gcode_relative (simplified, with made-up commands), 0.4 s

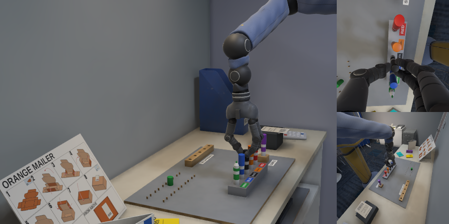R 597 -299 124, -7 4 -100, -95 29 8, 6, tips 0 -14 175, 15 15 177, -15 14 177. Base. Camera 586 1161 603, 18 -96 -23, -98 -18 -3

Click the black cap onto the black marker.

G91 G1 X0.8 Y-0.6 Z0.3 A0.0 B0.0 C0.0 S0.0
